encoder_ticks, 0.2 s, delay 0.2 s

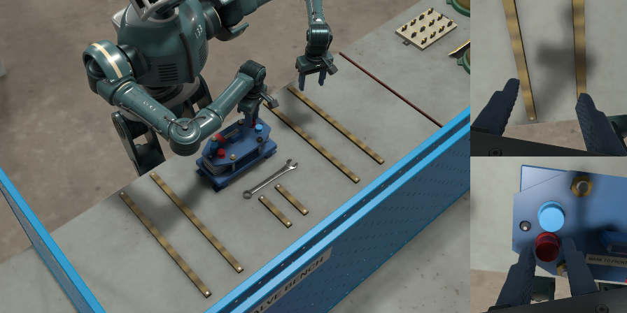R joints 81 -7 -89 98 -98 93 85, 295 127 963, 0 0 -100, 34 -94 0, 30. L joints 114 88 -114 128 90 -89 19, 325 361 992, 0 0 -100, -35 -94 0, 60. Torso joints 426. Base. Camera 1199 -696 2364, -47 39 -80, 64 77 0
2975,1963,1037,3158,930,3108,3012,30,3342,3046,747,3499,3077,1038,2268,60,426,0,0,2048

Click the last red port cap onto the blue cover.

3021,2068,1106,3278,999,3162,3026,60,3341,3046,747,3499,3077,1038,2268,60,426,0,0,2048
